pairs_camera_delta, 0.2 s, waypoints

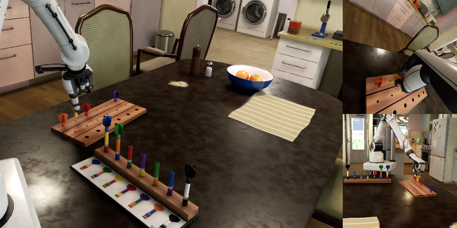R -360 -33 1266, 2 87 50, -33 -46 82, 0, tips 21 53 176, 23 77 178, 9 62 92, -14 58 82, -30 58 74. Camera 659, 11 -89 -45

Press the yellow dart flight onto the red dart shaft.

position x=+19 y=-14 z=-29 rotation rx=-0.3 ry=+1.2 rz=+0.6 thumb thumb_x=+4 thumb_y=+31 thumb_z=-13 index index_x=+6 index_y=-31 index_z=-14 middle middle_x=+0 middle_y=+1 middle_z=-3 ring ring_x=-1 ring_y=+1 ring_z=-1 little little_x=+0 little_y=+1 little_z=-2
